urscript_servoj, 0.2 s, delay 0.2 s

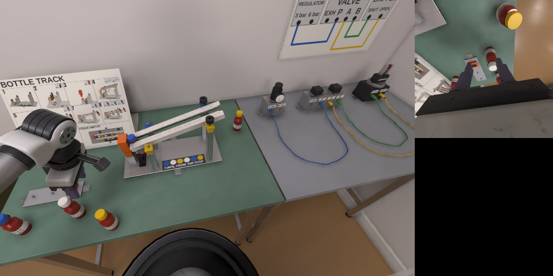R joints -99 99 87 125 95 93 67, 562 286 148, 2 26 -97, -100 6 -1, 52. Torso joints 686. Base. Camera 246 -16 625, 64 -14 -75, -21 -98 0
servoj([-1.7288, 1.7236, 1.5115, 2.1889, 1.6578, 1.6273, 1.1683])
rq_move(135)
set_torso([0.686])
set_base([0.000, 0.000, 0.0000])

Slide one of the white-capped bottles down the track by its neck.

servoj([-1.8133, 1.7170, 1.5405, 2.1529, 1.7076, 1.5911, 1.2874])
